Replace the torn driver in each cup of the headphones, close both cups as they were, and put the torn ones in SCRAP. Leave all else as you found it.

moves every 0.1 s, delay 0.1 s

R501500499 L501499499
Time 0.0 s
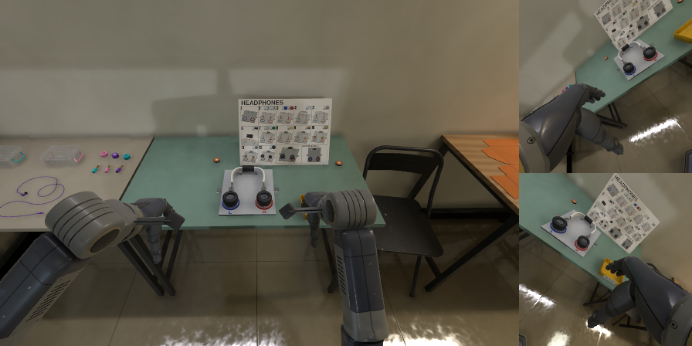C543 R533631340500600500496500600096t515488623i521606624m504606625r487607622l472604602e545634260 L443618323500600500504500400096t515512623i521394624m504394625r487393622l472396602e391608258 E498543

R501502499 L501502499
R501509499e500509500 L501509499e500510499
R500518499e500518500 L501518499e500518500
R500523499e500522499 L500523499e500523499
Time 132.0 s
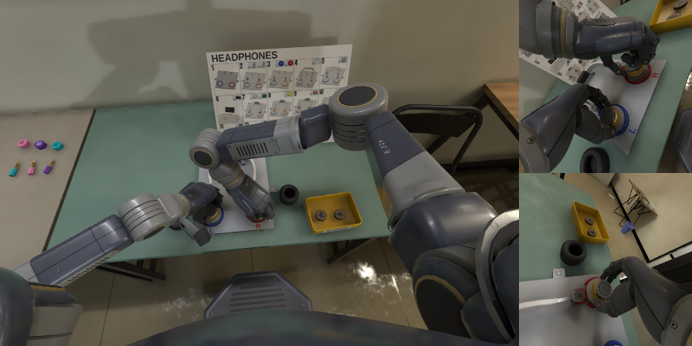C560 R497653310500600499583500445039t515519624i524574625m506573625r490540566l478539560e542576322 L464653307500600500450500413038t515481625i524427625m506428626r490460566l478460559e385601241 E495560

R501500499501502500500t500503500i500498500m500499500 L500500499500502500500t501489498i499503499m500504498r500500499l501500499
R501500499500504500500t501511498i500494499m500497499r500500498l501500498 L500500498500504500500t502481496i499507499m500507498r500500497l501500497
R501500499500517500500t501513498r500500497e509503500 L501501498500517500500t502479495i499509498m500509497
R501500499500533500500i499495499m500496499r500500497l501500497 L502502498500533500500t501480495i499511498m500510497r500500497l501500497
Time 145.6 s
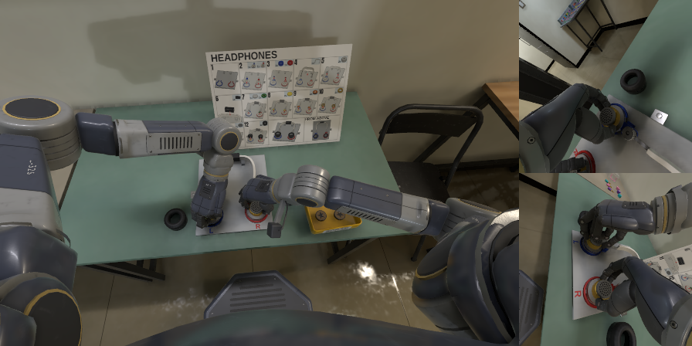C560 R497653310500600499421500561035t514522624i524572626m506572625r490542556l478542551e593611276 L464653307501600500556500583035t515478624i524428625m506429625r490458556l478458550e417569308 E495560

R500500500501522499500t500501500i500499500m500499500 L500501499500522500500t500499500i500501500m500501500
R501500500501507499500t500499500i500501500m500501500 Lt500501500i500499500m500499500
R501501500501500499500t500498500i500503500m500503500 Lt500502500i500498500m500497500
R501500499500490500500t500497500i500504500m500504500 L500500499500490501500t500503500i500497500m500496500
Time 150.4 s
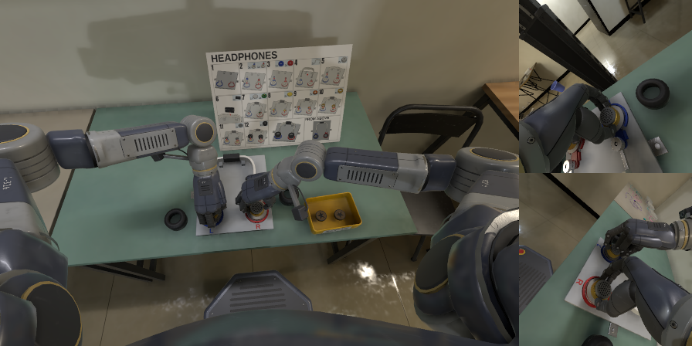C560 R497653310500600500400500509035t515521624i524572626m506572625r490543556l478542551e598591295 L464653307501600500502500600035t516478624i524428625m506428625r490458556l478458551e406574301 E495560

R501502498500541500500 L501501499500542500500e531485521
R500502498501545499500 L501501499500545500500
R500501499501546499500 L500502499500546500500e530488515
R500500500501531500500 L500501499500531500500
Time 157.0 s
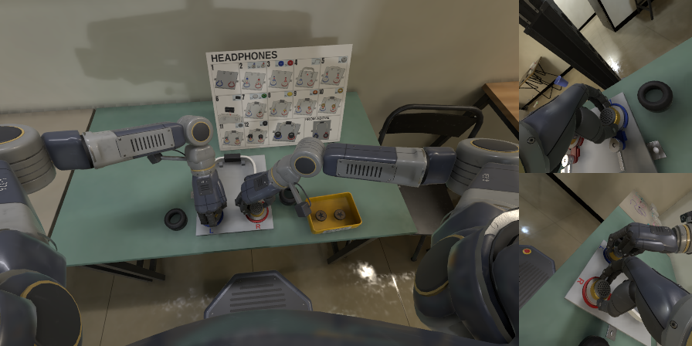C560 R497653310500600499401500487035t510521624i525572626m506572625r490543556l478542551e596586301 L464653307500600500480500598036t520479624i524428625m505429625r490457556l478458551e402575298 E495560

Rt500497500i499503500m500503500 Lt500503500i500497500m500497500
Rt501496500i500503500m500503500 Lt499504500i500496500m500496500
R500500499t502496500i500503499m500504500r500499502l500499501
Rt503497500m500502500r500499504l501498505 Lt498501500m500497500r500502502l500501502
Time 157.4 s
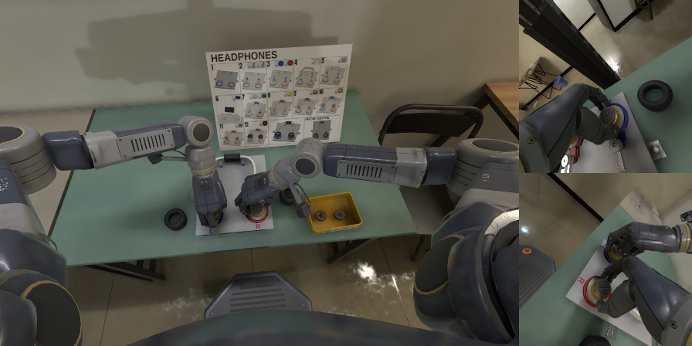C560 R497653310500600500401500487044t511517624i525576626m507576625r490542557l478541551e596586301 L464653307500600500480500598044t520483624i524424625m505425625r490457556l478458551e402575298 E495560

Rt503499500i499501500l500499504 Lt497500500m501498500r500502504
R500494499t503500500r500499506l501498504 L500493499t496500500r500503504l501502505
R500486499t502498500i499502500m500502500l500499504 L500484499t497502500i500498500m501498500r500501506l500501504e498489502
R507480503t501490500i500510500m500510500r500499505l501500504 L496480498500494500500t498510500i500490500m500490500l500500503
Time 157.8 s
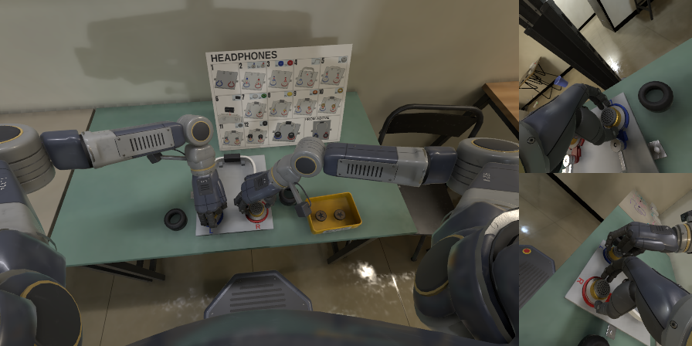C560 R497651310500600500401500487046t514516624i524578625m507578625r490540563l479539557e596584301 L464650307500600500480500598046t517484624i524423625m506422625r490460561l478460556e401573298 E495560

R517478508500501500500t500486500i500514500m500514500r500500502 L491479498500487500500t499514500i500486500m500486500r500499503l500500502
R529484515t500489500r500500501e522487485 L486485497500478500500t499511500r500500502
R540495520500502500500e524491478 L482494496500469500500r500500502
R543501521i500501500e522497475 L479499496500464500500l501500501
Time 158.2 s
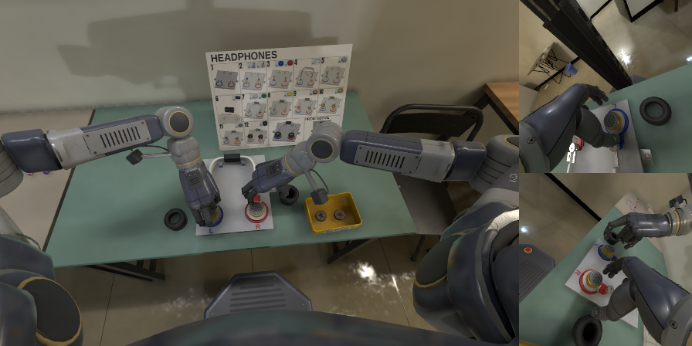C560 R509644317500600500401500489073t515503624i524591625m507591625r490540566l479539559e605579295 L458644306500600500450500587073t515497624i524409625m506409625r490460565l478460558e390571288 E495560

R538504519500501500500e516500479 L479500496500463500500
R525507513500501500500 L479501496500464500500
R513511506 L478501496500464500500l500501501e476500452
R504509501 L478501496500464500500e479495451
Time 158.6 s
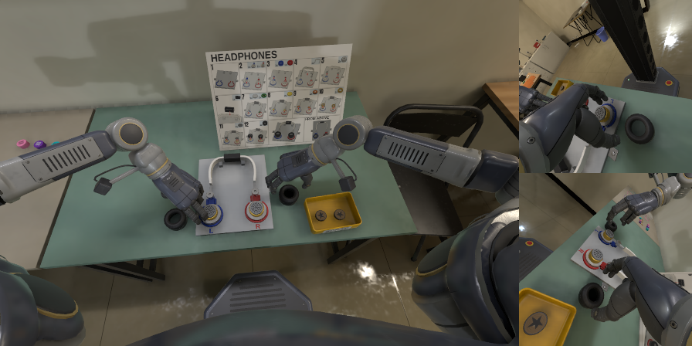C560 R520647323499600500400499490074t515502624i524591625m507591625r490540566l479539559e610580288 L449644305500600500412500547074t515498624i524409625m506409625r490460566l479460559e377571268 E495560

L478501496500464500500e484496451
R500500499 L481501497500467500500e489499455
L486502497500471500500e493498463
L490506498501480500500e497500475
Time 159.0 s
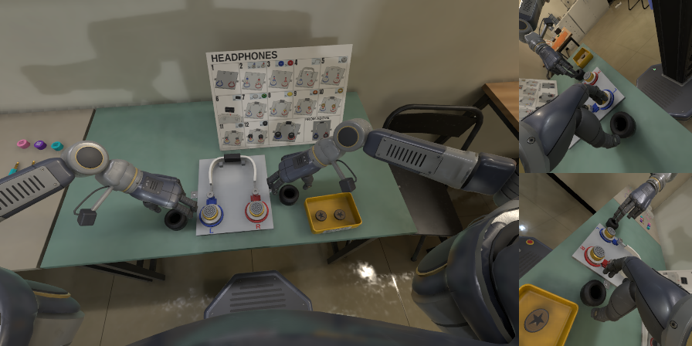C560 R521649323500600500400500490074t515502624i524591625m507591625r490540566l479539559e610581288 L441645304500600500400500499074t515498624i524409625m506409625r490460566l479461559e372570248 E495560

L494510498501491500500e499503487
L497508498500498500500
L499503499
hold
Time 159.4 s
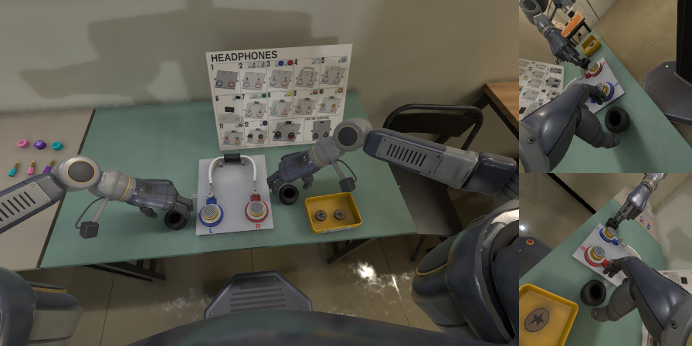C560 R521648323500600500400500490074t515502624i524591625m507591625r490540566l479539559e610581288 L439648303500600500400500490074t515498624i524409625m506409625r490460566l479461559e372570245 E495560

hold
R501508499 L500508499
R502516498 L499516498
R501517498 L499517498
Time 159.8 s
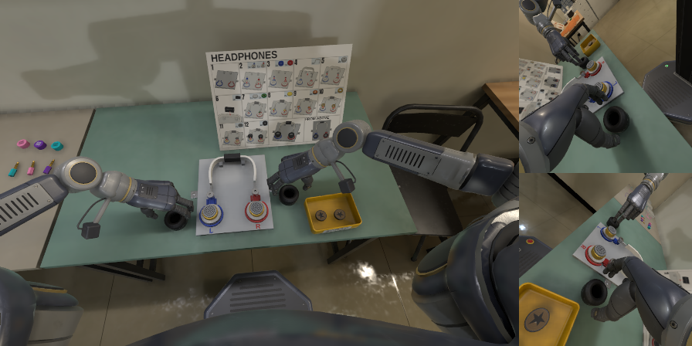C560 R521652323500600500400500490074t515502624i524591625m507591625r490540566l479539559e609583288 L439652303500600500400500491074t515498624i524409625m506409625r490460566l479461559e372573245 E495560

R501514499 L499514499
R500509499 L500508499
L500503499
L500500499
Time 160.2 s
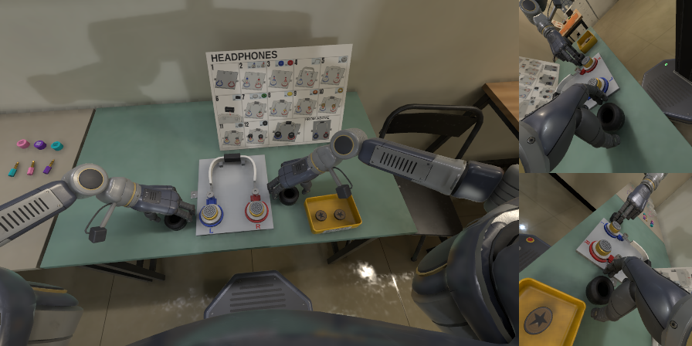C560 R521656323500600500400500490074t515502624i524591625m507591625r490540566l479539559e608585287 L438656303500600500400500491074t515498624i524409625m506409625r490460566l479461559e373575245 E495560

Rt500506500i500496500m500496500 Lt500495500i500505500m500504500
Ri500495500m500495500 Li500506500m500505500
Rt500506500i500495500m500495500 Lt500495500i500506500m500505500
Rt500506500i500495500m500495500 Lt500495500i500506500m500505500
Rt500505500i500495500m500495500 Lt500495500i500506500m500505500
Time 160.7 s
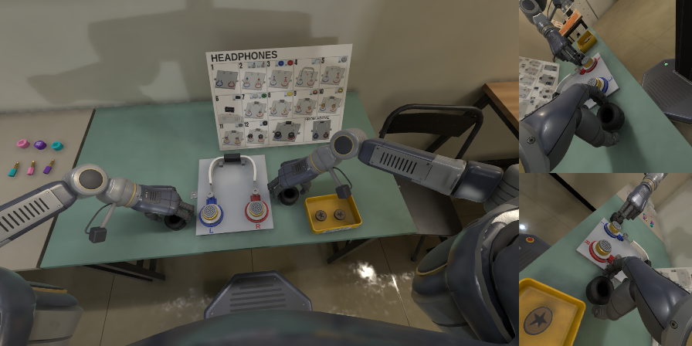C560 R521656323500600500400500490063t515508624i524586625m507586625r490540566l479539559e608585287 L438656303500600500400500491063t515493624i524415625m506414625r490460566l479461559e373575245 E495560

Rt500505500i500495500m500495500 Lt500496500i500505500m500505500
Rt500504500i500495500m500495500 Lt500496500i500505500m500505500
Rt500499500i500495500m500495500 Lt500501500i500501500m500505500
Rt500504500i500499500m500499500 Lm500505500
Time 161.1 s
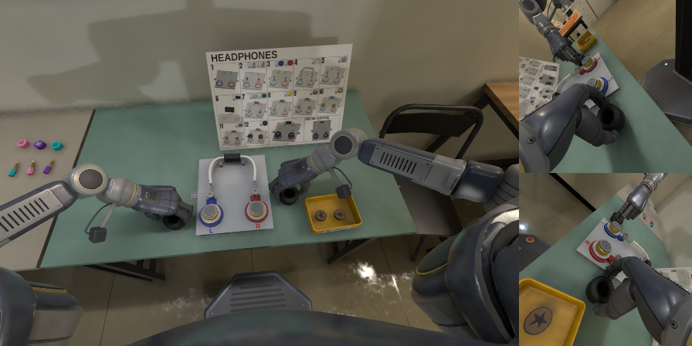C560 R521656323500600500400500490054t515512624i524581626m506581625r490540566l479539559e608585287 L438656303500600500400500491054t515489624i524421625m506420625r490460566l479461559e373575245 E495560

Rt501512499i500497499m500497499r500500498l500500498 Lt500495500i500502500m500501500
Rt501519498i499495499m500495499r500500497 Lt501486499i499505500m500503499r500500498l500500498
Ri499493500m500493499r500500497l501500497 Lt501480498i499508499m500506498r500500497l501500497
Rt501517497i499490499m500490498r500500497 Li499508499m500508498r500500497
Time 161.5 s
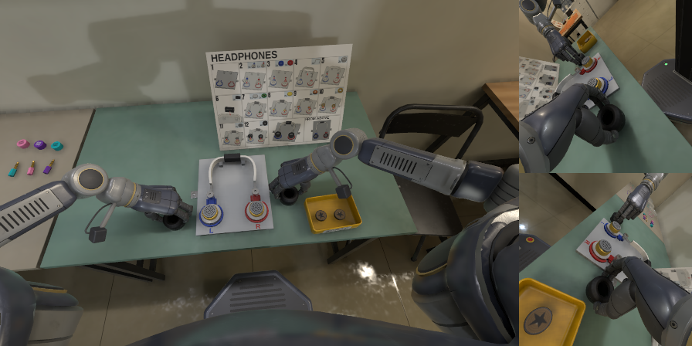C560 R521656323500600500400500490050t515516624i524581625m507581625r490540563l479539557e608585287 L438656303500600500400500491051t515487624i524422625m506421625r490460565l478461558e373575245 E495560

Rt501516498i499489499r500500497l501500498 Lt501482498i499511499m500510498r500500497l501499497
Rm499490498r500500497l500500498 Lm500510498r500500497
Rr500500497l500500498 Lt501483497r500500497l500500498
Lr500500497l500500498
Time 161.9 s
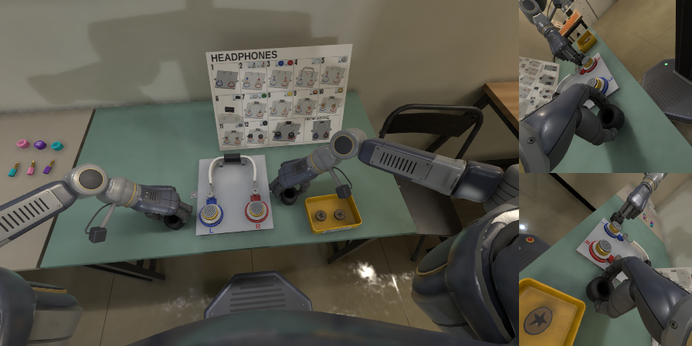C560 R521656323500600500400500490045t515517624i523578625m506578625r490540560l479539554e608585287 L438656303500600500400500491046t515484625i523424625m506424625r490460561l479460555e373575245 E495560

R501498499t500515497r500501498l500501498 L500498499
R501490499 L500490499r500499497l500499498
R500480499t500517497i500491499m500491498r499501498l500501498e503487504 L501480499e497487500
R496470497 L504471499e496481502
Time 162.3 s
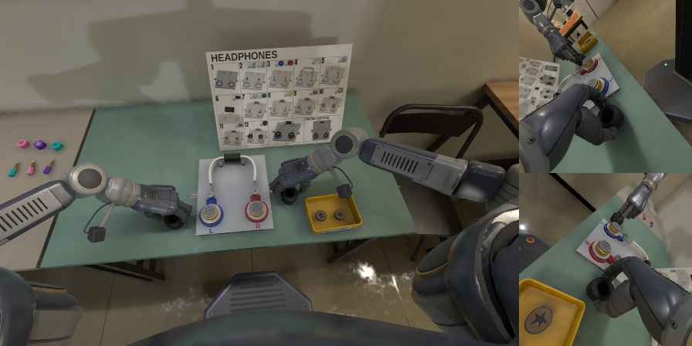C560 R521653323500600500400500490043t515519624i523577625m506577625r491541558l479540552e609583287 L438653303500600500400500491043t515482624i523425625m506425625r490459558l479460552e373573244 E495560

R490467494 L511468501r499499499l500499499e497482507
R474477486r500502499l500501499 L528477504e500490521
R459491478 L543490506t501484497i500511498m500509498r499499499e505497537
R455499476 L547498507e509502543
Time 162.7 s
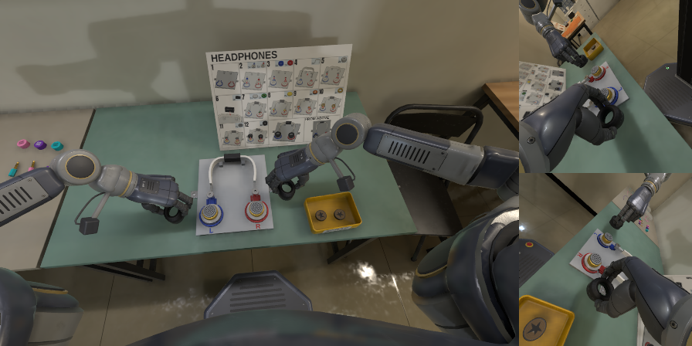C560 R513642319500600500400500490042t515519624i523575625m506576625r490542556l478541551e606578295 L447642305500600500400500491042t515482624i523425625m506425625r490458557l478459551e372567253 E495560

R460501479 L543501506e511502541
R471503484 L531503503
R483504489 L519504501
R493503494 L509503499
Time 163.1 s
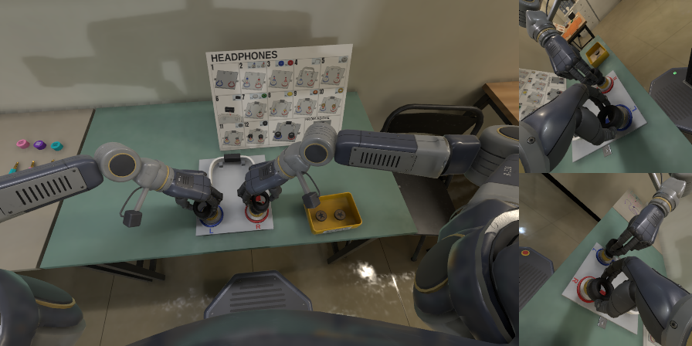C560 R498643311500600500400500490042t514519624i523576625m506576625r490543556l478542551e598579302 L463643307499600500400499491041t515482624i524426625m507426625r489458556l478458551e377569266 E495560

hold
hold
hold
hold
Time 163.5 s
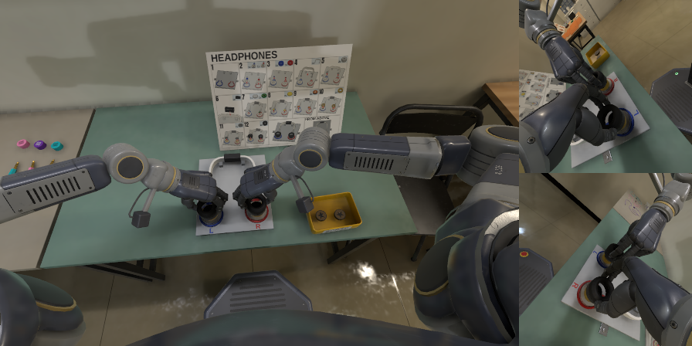C560 R497644310500600500400500490044t514517624i524576625m506577625r490543556l478542551e598580303 L464644307500600500400500491044t515485624i524426625m507425625r489458556l478458551e377569267 E495560

R501503499 L500503499
R501507498 L501507498t502480497i499509498m499508498r500499499
R501508499 L501508498
R501508499 L501507499
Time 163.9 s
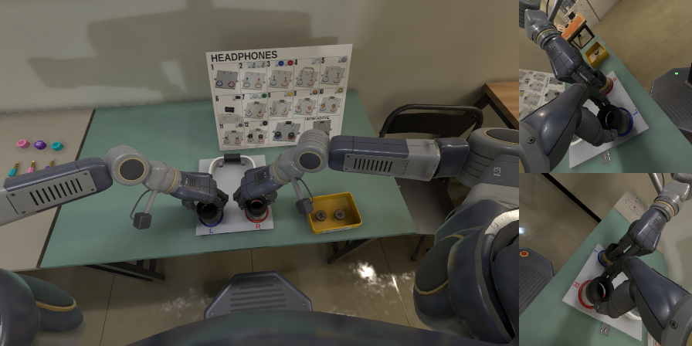C560 R497646310500600500400500490047t514515625i524577626m506578625r490543556l478542551e598581302 L464646307500600500400500491047t515486624i525425625m506424625r490457556l478458551e377571267 E495560

R501507499 L500507499
R500507499 L500507499
R501506499 L500504499
Rt503522496m500491498
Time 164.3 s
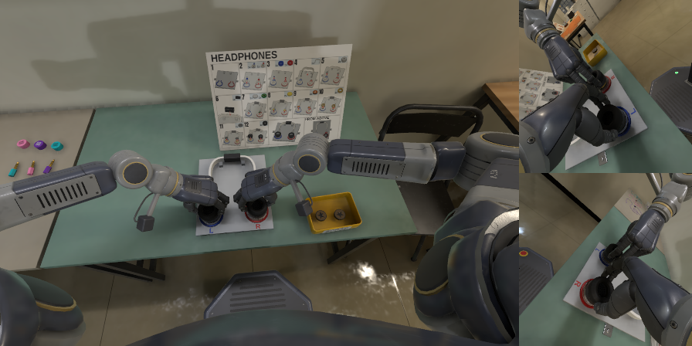C560 R497649310499600500400499490050t514514625i524578626m506578625r490543556l478542551e597583302 L464649307500600500400500491049t515487624i525424625m506423626r490457556l478458551e377572267 E495560

hold
Lt503477496
R500500499t502528494i498487498m500488497l500500501 L500500499t504472495i498514498m500514497r500500501
R500503499t504542487i498479495m500481494r500500501 L500503499t505457487i497521495m500521493l500500501
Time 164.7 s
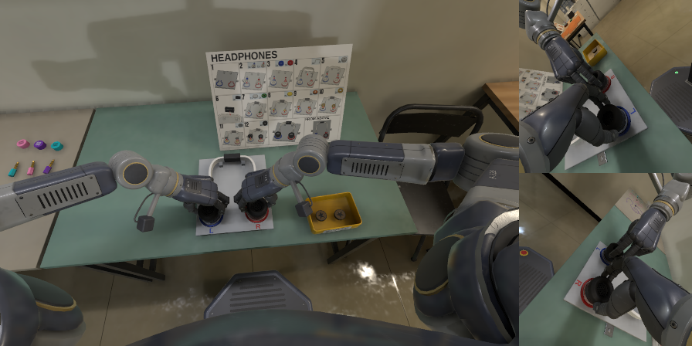C560 R497649310500600500400500490050t515513625i524579626m506579625r490543556l478542551e597583302 L464649307500600500400500491050t516488625i525424625m506422626r490457556l478458551e377572266 E495560

R500505499t505551481i497474494m500476492 L500506499t505448481i496527493m499526491
R501506499t505551480i497473493m500475492 L500507499
R501508499m499475492r500501499 L500507500r500500499l501500499
R501510499l501500499 L500510500m501525491e502503503
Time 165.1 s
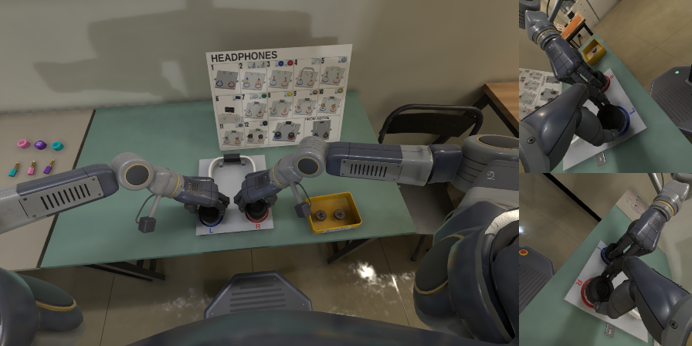C560 R497651311499600500400499490049t515515624i524579625m506579625r490543557l478542552e597584302 L464651307500600500400500491048t516487625i524424625m504423625r490457557l478458552e378574267 E495560

R501513499 L500513500
R501516500 L499515500
R501517500 L499517500
hold
